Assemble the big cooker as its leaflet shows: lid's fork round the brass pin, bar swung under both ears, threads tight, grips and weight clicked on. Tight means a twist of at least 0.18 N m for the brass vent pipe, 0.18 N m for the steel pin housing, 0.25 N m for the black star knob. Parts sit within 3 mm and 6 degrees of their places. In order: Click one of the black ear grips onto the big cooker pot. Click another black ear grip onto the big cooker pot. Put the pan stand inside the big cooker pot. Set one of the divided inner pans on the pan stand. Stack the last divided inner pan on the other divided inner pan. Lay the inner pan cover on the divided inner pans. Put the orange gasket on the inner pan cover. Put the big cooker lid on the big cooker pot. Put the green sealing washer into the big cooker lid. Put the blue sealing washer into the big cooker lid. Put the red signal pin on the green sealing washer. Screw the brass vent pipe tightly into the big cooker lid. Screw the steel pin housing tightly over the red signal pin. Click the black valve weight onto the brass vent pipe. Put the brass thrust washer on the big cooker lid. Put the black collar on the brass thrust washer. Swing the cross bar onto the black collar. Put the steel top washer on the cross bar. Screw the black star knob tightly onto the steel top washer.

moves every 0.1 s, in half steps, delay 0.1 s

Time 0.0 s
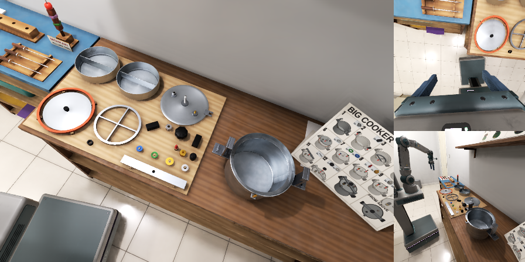C562 R328624358500600500598500482110e351542275

hold
B499500497
B496500490
B492500478
R501500499 B487500466
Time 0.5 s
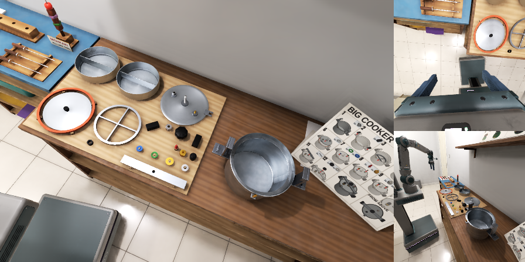C562 R331624357500600500598500479110e352542274

B483501456
B480501447
R501498499 B477501439
R503500500 B474502433
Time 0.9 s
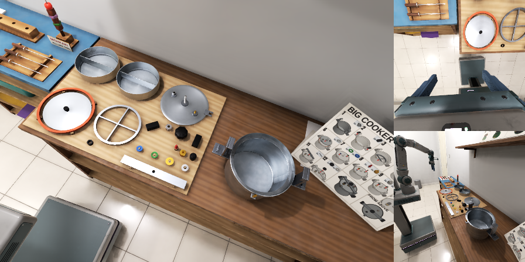C562 R346624352500600500594500465110e354542266

B471502426
B469502422
B468502420
B468503417
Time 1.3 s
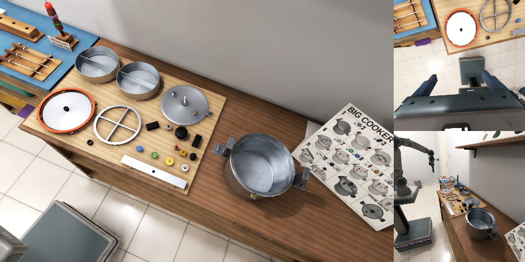C562 R367624338500600500584500445110e356542253

B468503416
B468503419
B470502424
B471502427
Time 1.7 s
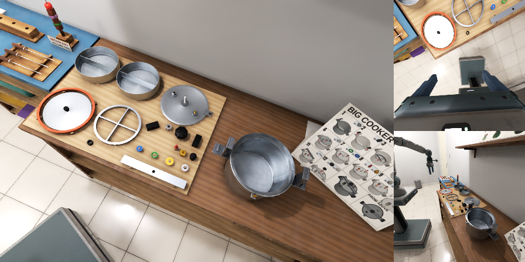C562 R386624320500600500568500427110e355542240

B473502432
B476502438
B480502448
B483501457
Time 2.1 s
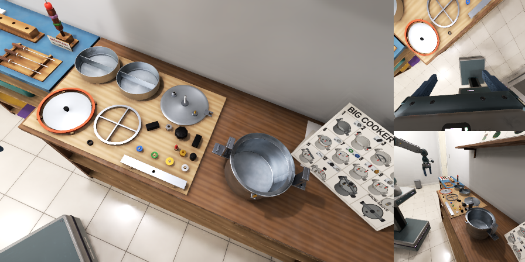C562 R397624303500600500553500415110e352542230

B487501467
R499498501 B491501477
B495501487
R499500501 B500501493
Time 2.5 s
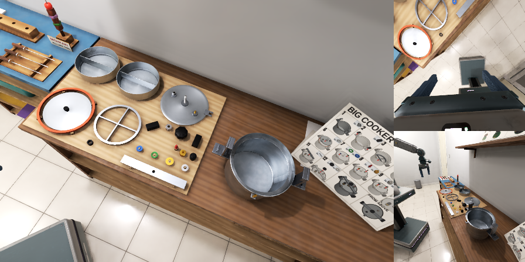C562 R400624296500600500547500412110e350542226

B507501487
B515500473
R506502500 B524500456
B531499443
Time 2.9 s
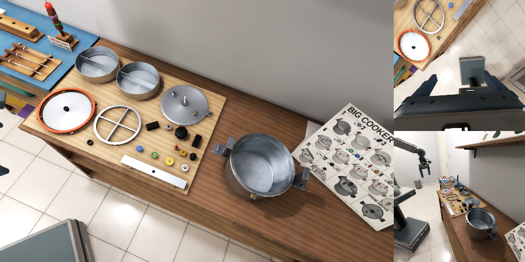C562 R410624294501600500542500409110e356542227

B536498433
R501500499 B540497423
R503500497 B543497419
R503500497 B545496417
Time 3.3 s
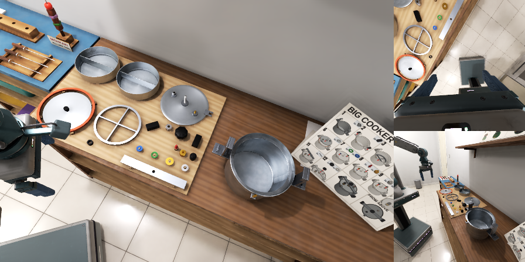C562 R442624281501600500523500403110e376542227

B545496418
B544496421
B541497429
B536497437
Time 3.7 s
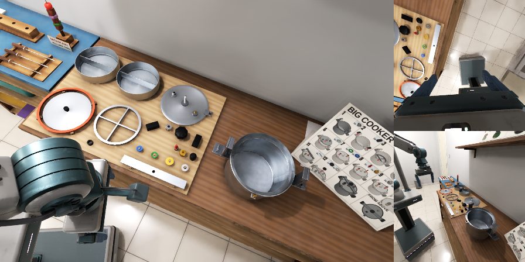C562 R474624260500600500501500400110e397542222

B529498448
B522498461
R497498503 B515499476
hold
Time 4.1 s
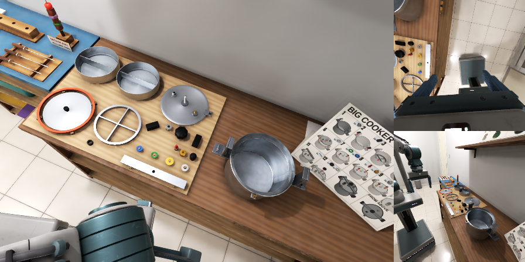C562 R489624246500600500488500401110e408542217

R497500503 B503499503
B503499512
B507499520
B511499528
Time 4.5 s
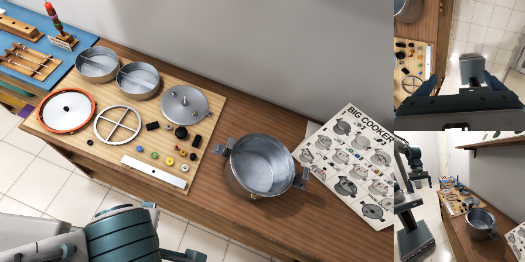C562 R489624249501600500491500400110e409542218

R500500503 B514499536
B516500545
B519500552
B522500559
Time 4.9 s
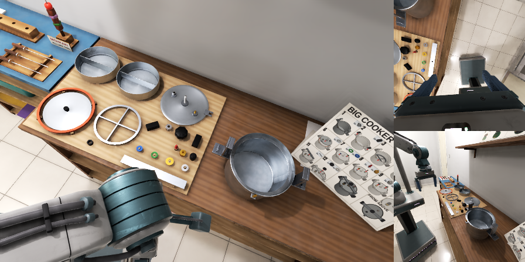C562 R491624262501600500502500400110e415542222

B524501565
R500500500 B526501573
B528501578
B530502582
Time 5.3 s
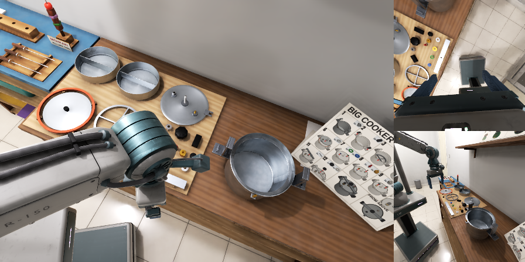C562 R490624282501600500521500402110e423542229

B532502587
R499500501 B533503590
B533503591
B534503593
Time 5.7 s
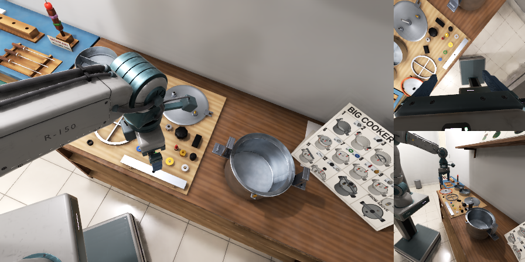C562 R483624308500600500544500410110e431542240

B534503591
B534503591
B534503590
B533503587
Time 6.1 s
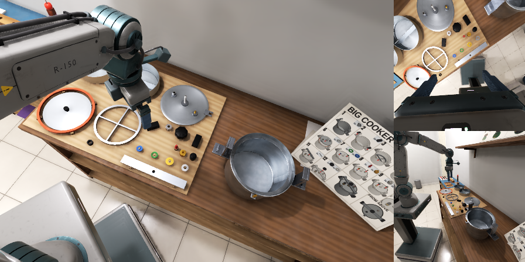C562 R469624332500600500565500424110e436542253

B532503584
B530503580
B529503575
B527503569
